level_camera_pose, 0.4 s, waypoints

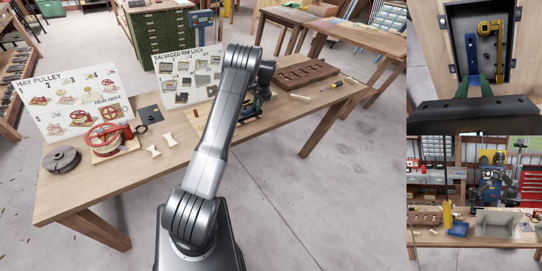R 297 616 768, 0 100 0, -45 0 90, 25. Base. Camera 663, 0 74 67, 100 0 0
R574654442500600500455500590025 B500500500

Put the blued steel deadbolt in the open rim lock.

R574656442500600500456500590035
